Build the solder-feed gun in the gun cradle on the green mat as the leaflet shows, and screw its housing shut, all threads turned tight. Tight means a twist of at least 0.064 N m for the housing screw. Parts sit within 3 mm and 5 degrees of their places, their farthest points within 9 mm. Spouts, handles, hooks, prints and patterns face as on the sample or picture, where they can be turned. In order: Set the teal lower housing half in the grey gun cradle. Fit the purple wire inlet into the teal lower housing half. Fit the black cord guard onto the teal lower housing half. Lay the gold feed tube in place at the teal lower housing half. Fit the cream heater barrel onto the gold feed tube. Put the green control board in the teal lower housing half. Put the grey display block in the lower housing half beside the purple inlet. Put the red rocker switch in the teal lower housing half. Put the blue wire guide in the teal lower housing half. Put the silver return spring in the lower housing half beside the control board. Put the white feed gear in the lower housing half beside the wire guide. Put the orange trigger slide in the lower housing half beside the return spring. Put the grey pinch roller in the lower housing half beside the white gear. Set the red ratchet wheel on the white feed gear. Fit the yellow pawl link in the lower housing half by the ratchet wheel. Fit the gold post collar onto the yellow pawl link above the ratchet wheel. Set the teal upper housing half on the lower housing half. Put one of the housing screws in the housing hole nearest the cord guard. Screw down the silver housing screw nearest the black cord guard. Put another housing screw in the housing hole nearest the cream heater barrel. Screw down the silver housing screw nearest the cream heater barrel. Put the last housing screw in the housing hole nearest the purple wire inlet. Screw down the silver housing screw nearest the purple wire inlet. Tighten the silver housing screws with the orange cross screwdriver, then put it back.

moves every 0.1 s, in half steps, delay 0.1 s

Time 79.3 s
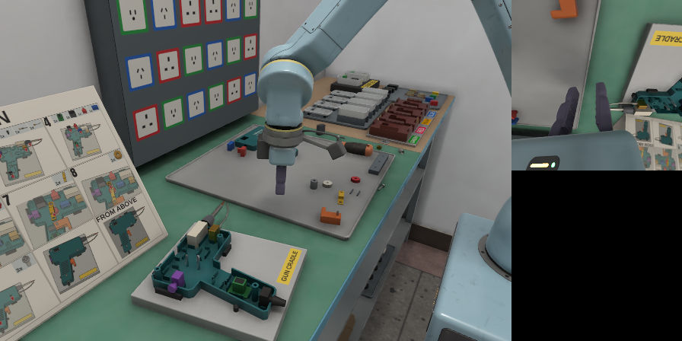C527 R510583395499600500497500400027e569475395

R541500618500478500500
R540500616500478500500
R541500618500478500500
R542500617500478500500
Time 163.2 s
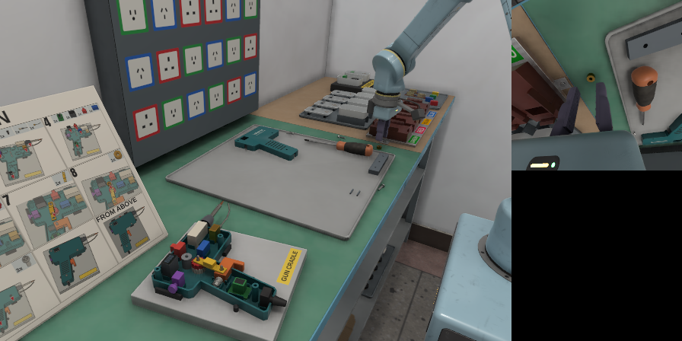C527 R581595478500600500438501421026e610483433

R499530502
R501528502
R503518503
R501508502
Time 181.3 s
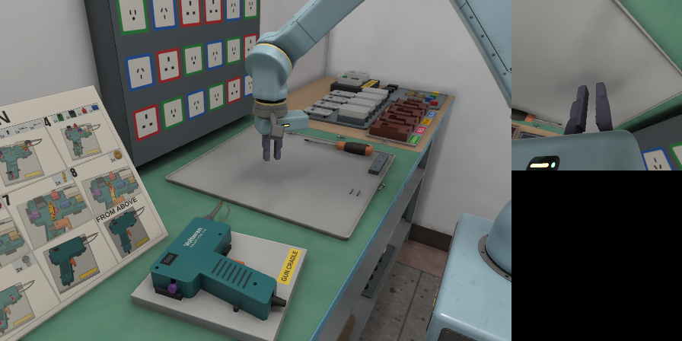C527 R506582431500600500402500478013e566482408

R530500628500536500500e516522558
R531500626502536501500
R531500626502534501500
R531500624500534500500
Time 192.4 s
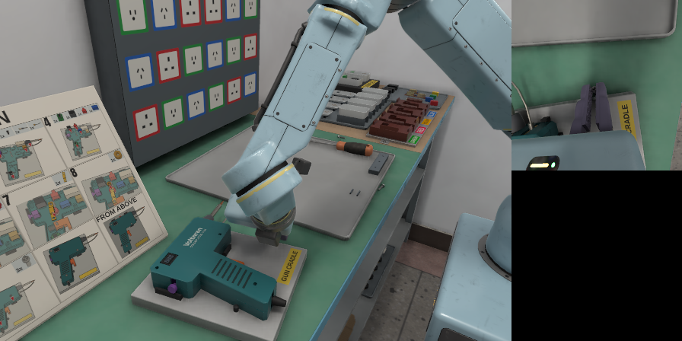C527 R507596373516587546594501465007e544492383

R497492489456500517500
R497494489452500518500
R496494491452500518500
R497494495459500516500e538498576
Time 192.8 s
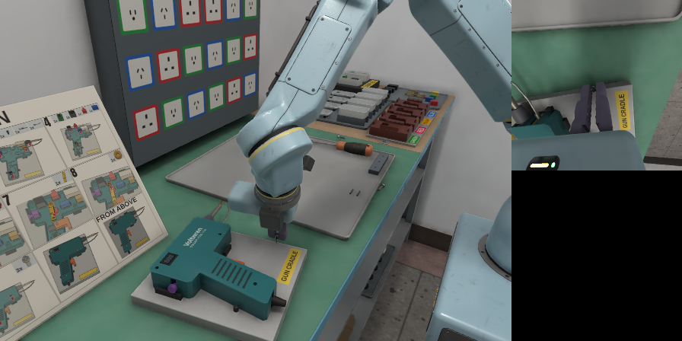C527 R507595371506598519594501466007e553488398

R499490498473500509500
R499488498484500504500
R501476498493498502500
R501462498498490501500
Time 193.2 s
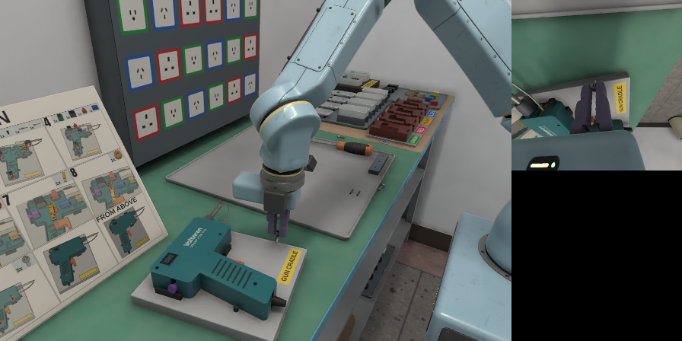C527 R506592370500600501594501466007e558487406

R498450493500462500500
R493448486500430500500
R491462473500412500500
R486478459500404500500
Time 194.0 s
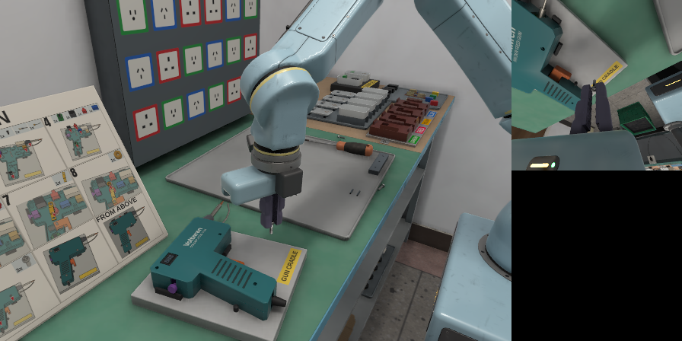C527 R502580357499600501574500567007e554491406

R482502450500404500500
R482502452500406500500
R482504450500408500500
R484506452500416500500
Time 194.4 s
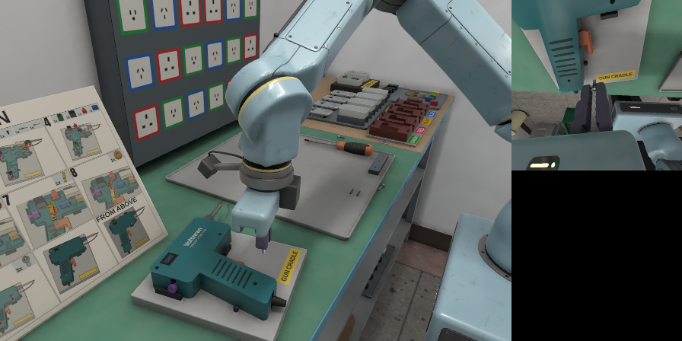C527 R499581347499600501512499599007e547496402

R486510459500438500500e467528483
R488512466500464500500
R493510480498482499500
hold
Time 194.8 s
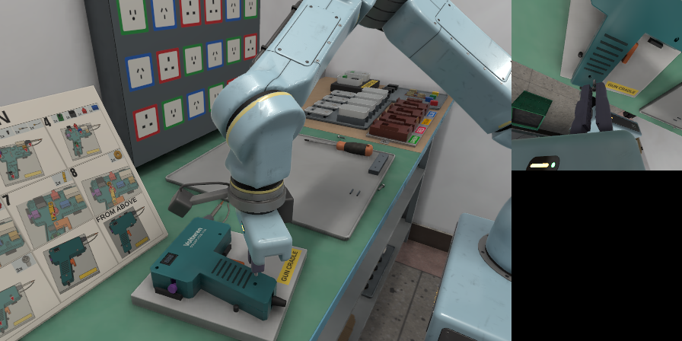C527 R496583338499600501472499596007e541501399

R500500500500500500500
R500500500
hold
R502502501
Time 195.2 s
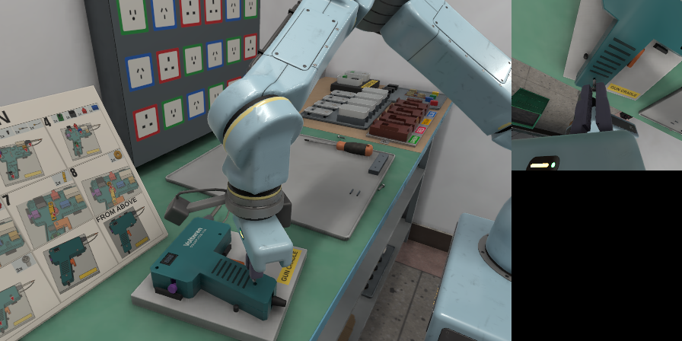C527 R496583338499600501472499596007e541501399

R502504499
R502504499
R500506500
R500506500
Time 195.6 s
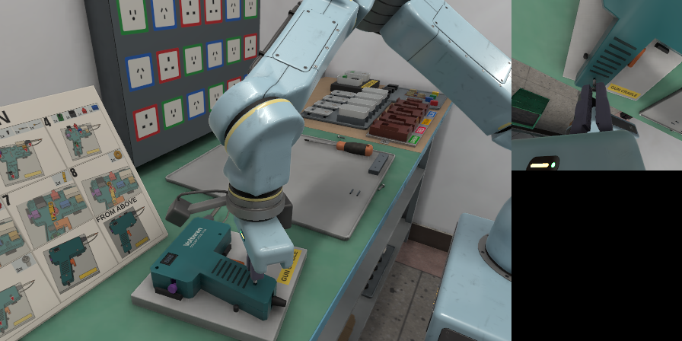C527 R496584338499600501472499596007e541501399

R500506500
R500504500
R500504500
hold
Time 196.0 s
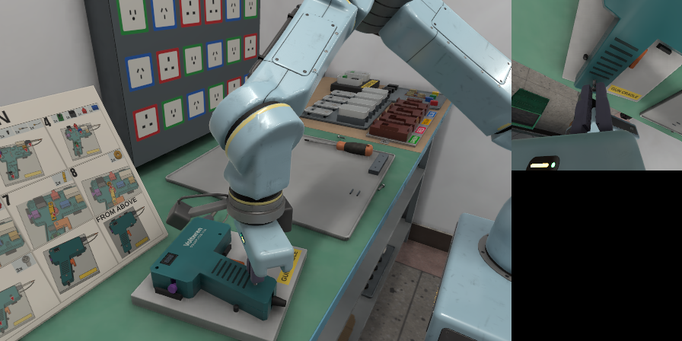C527 R496585338499600501472499596007e540501399

hold
hold
R500506500
R500512500
R500514500
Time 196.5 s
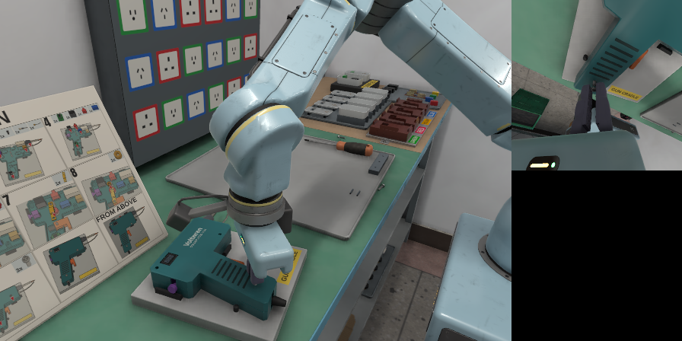C527 R496586338499600501472499596007e540502399

R501512498500502500500
R501508498500520500500
R502504501500542500500
R504500499500570500500e517462465
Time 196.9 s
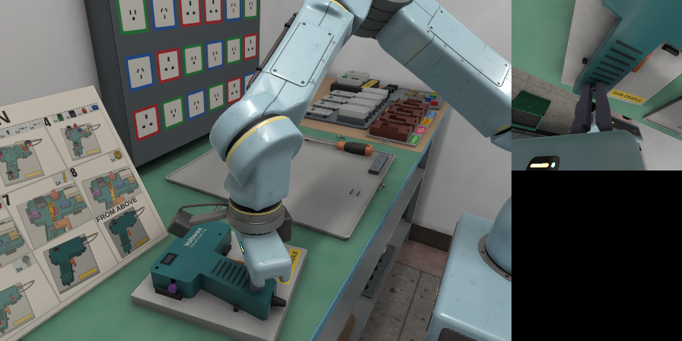C527 R496588338499600501482499598007e540502398

R504500499500596500500e530438435
R502500499499604502500
R502500499499606502500
R502500499500604500500
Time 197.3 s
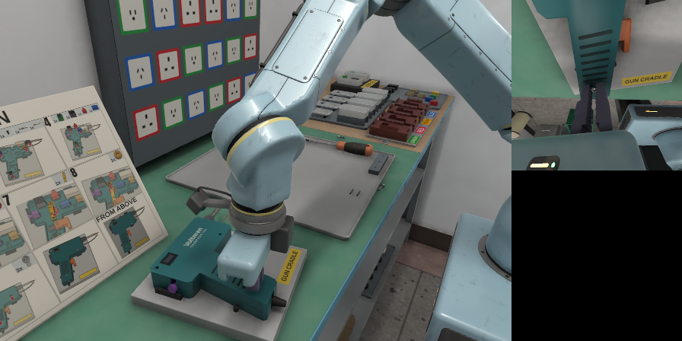C527 R497588337499600500548500588007e544493388

R503500497500606500500
R501500496500606500500
R501500496500608500500
R501500496500608500500
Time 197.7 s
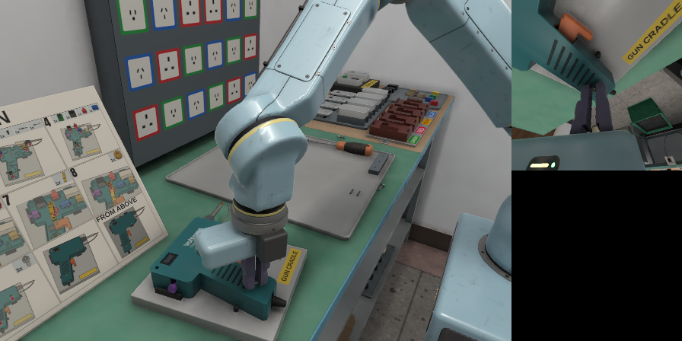C527 R497588337499600500597501526007e547489381

R499500496502608501500
R499500496502610501500
R499500498500612500500
R497500497500610500500
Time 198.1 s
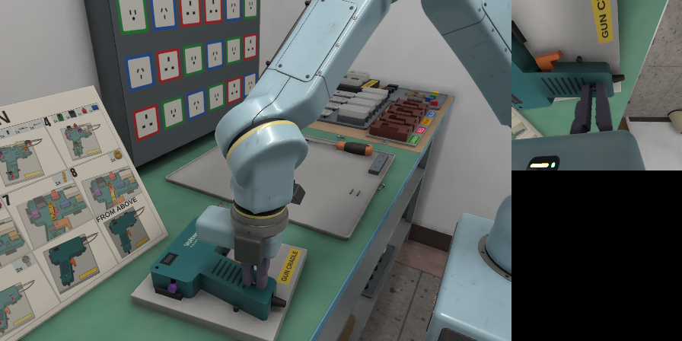C527 R497588336499600501579501439007e549486373

R497500497500610500500
R496500499500608500500
R496500499500610500500
R496500499500610500500e508494471
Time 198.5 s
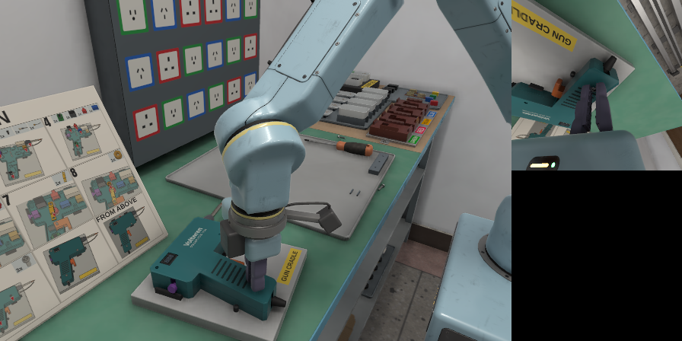C527 R497588336499600501509501400007e551484366

R496500501500608500500
R496500501500610500500
R498500501500608500500
R497500503500610500500
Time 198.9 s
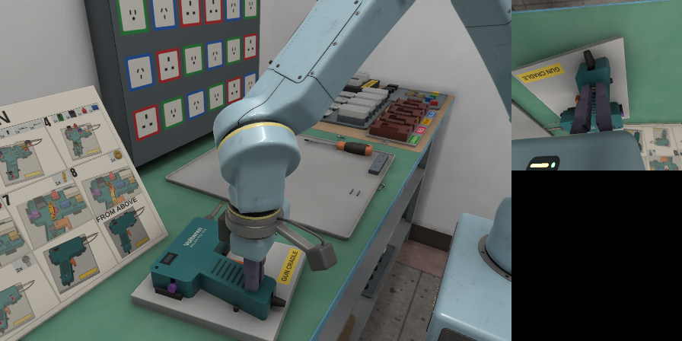C527 R496588336499600500442500419007e552483359

R497500503500610500500
R499500504500608500500
R499500504500608500500
R499500504500610500500e510500472
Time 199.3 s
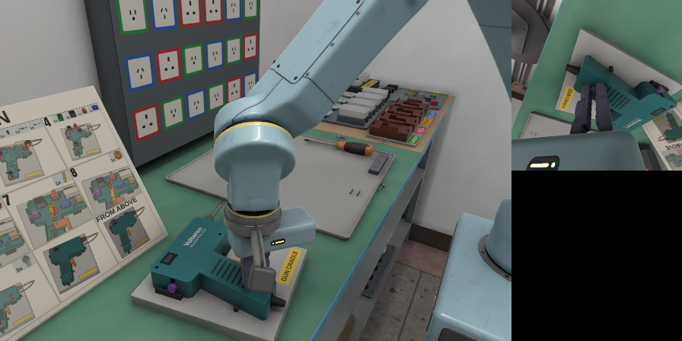C527 R496588336500600500400500498007e554483351

R501500504499608502500
R501498504499610502500
R501498502500608500500
R501500502500590500500
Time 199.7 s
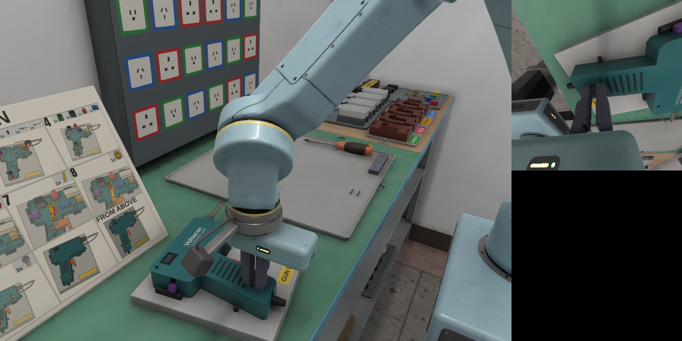C527 R496588337499600500423499563007e556483344

R502500501500562500500
R502500501500532500500
R500500500500512500500
hold
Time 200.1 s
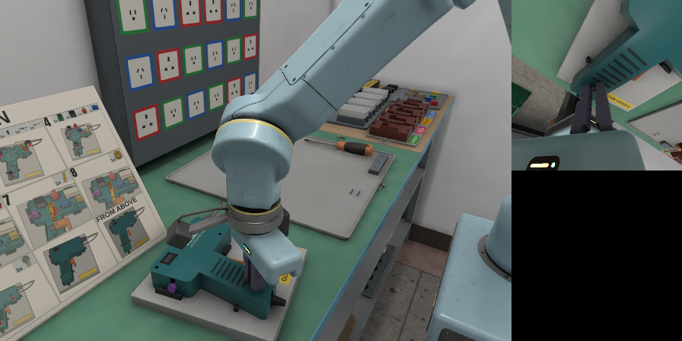C527 R496588337499600500454500589007e557484341

hold
R500500500500500500507
hold
hold
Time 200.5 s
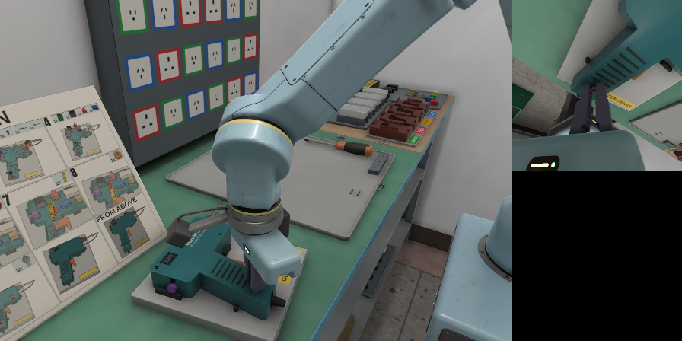C527 R496588337499600500454500589014e557484341

hold
R500500500500482500500
R496496501500436500500
R494494500500400500500
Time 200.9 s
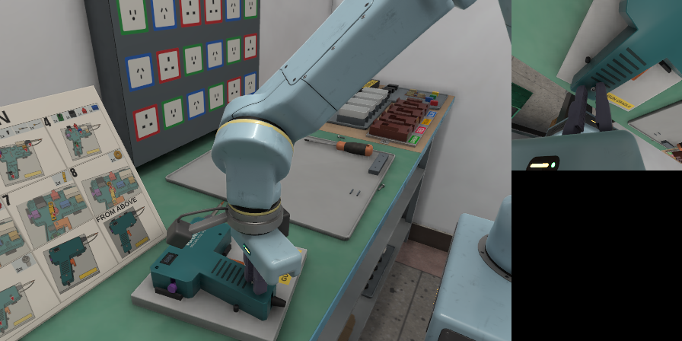C527 R496588337499600500437499578014e557483343

R494496498500386500500
R497500495500386500500
R498500493500384500500
R500500494500382500500e487500540
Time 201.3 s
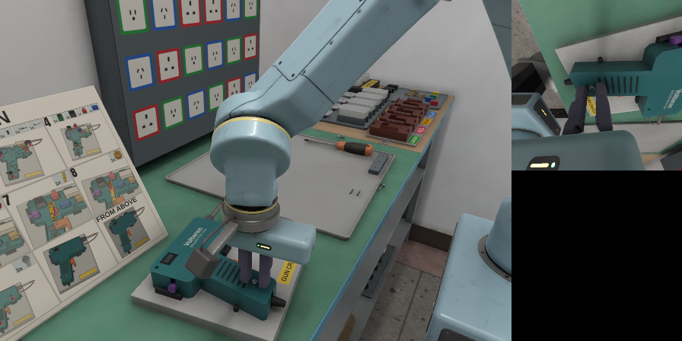C527 R495587337499600500401499513014e555483351

R502500494502384501500
R503500495502384501500
R506500493501384498500
R505500495501384498500
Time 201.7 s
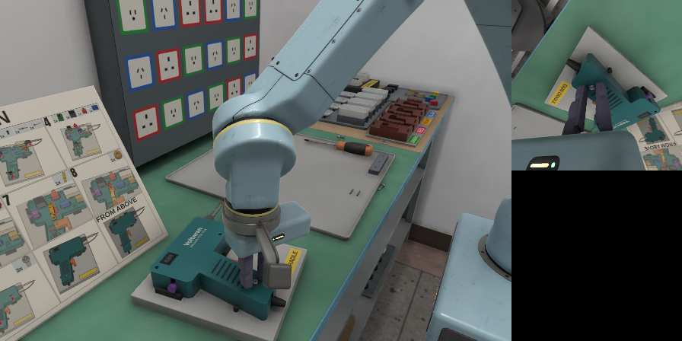C527 R495587335499600501426499433014e553483359

R505500497500384500500
R507500498500384500500
R506502500500384500500
R506502500500386500500
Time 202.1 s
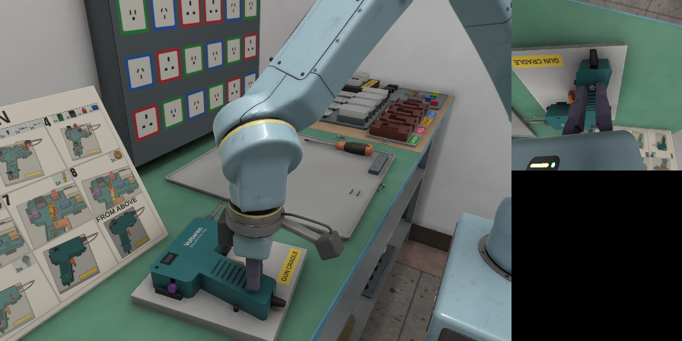C527 R496587335499600500503501400014e551484366

R508500502500384500500
R507500504502384501500
R505500505502386501500
R503500505501386498500e489514543
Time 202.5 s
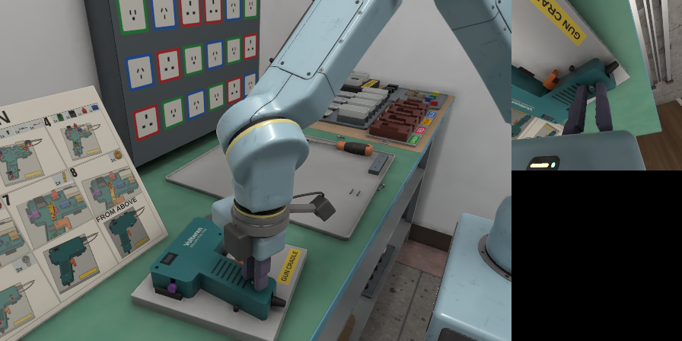C527 R498587335498600501578502438014e550485373

R502500507501392498500
R500500508500390500500
R498500506500390500500
R497500505500392500500
